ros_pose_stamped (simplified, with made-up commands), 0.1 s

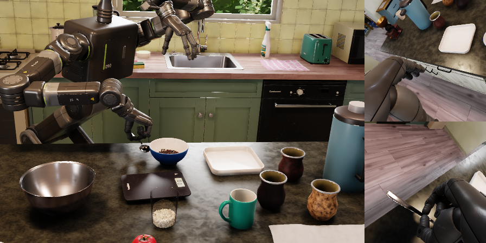R 445 -270 26, 0 0 -100, 44 90 0, 0, tips 18 37 106, 20 52 108, 6 44 66, -10 42 59, -22 41 54. L 435 -34 291, 0 0 -100, -100 0 0, 96, tips 15 12 123, 21 -106 124, 4 -106 125, -13 -107 122, -28 -104 102. Camera 1307 -1359 650, -50 79 -37, 84 55 4
right_pose: {position: {x: 0.4449, y: -0.2696, z: 0.0258}, orientation: {x: 0.224, y: 0.975, z: 0.000, w: 0.000}}
right_gripper: {position: 0.0000}
right_thumb: {thumb_x: 0.0177, thumb_y: 0.0374, thumb_z: 0.1061}
right_index: {index_x: 0.0196, index_y: 0.0521, index_z: 0.1079}
right_middle: {middle_x: 0.0063, middle_y: 0.0444, middle_z: 0.0663}
right_ring: {ring_x: -0.0097, ring_y: 0.0416, ring_z: 0.0589}
right_little: {little_x: -0.0216, little_y: 0.0409, little_z: 0.0537}
left_pose: {position: {x: 0.4354, y: -0.0338, z: 0.2910}, orientation: {x: -0.707, y: 0.707, z: 0.001, w: 0.000}}
left_gripper: {position: 0.0960}
left_thumb: {thumb_x: 0.0150, thumb_y: 0.0120, thumb_z: 0.1231}
left_index: {index_x: 0.0211, index_y: -0.1056, index_z: 0.1242}
left_middle: {middle_x: 0.0040, middle_y: -0.1062, middle_z: 0.1253}
left_ring: {ring_x: -0.0126, ring_y: -0.1069, ring_z: 0.1215}
left_little: {little_x: -0.0281, little_y: -0.1044, little_z: 0.1022}

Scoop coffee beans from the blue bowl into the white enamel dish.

right_pose: {position: {x: 0.4450, y: -0.2695, z: 0.0256}, orientation: {x: 0.225, y: 0.974, z: 0.001, w: 0.000}}
right_thumb: {thumb_x: 0.0187, thumb_y: 0.0443, thumb_z: 0.1021}
right_index: {index_x: 0.0206, index_y: 0.0451, index_z: 0.1039}
right_middle: {middle_x: 0.0063, middle_y: 0.0444, middle_z: 0.0643}
right_ring: {ring_x: -0.0097, ring_y: 0.0426, ring_z: 0.0569}
right_little: {little_x: -0.0216, little_y: 0.0409, little_z: 0.0517}
